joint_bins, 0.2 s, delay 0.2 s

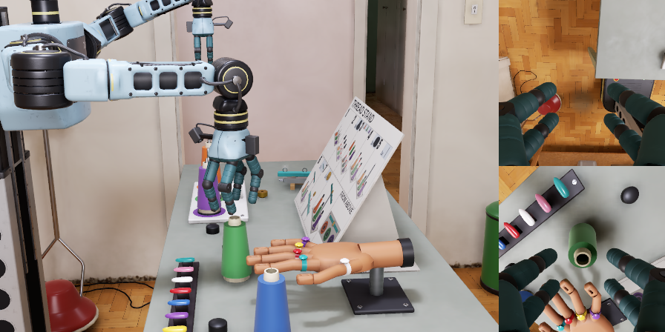R joints 95 76 -97 91 91 -88 -39, 465 -447 152, 0 0 -100, 60 80 0, 49, tips 19 -32 131, 19 33 131, -19 33 131, -19 -32 131. L joints 138 79 -116 101 -78 109 -68, 408 420 311, 0 0 -100, 0 -100 0, 50, tips 19 33 131, 19 -33 131, -19 -33 131, -19 33 131. Torso joints 674. Base. Camera 443 -1504 510, 5 96 -27, 100 -6 -3

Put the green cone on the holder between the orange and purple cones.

120 126 126 127 126 137 128 109 128 128 128 128 128 128 128 128 128 128 128 128 128 128 128 128 128 128 128 114 128 128 128 128 128 128 128 128 128 128 128 128 128 128 128 128
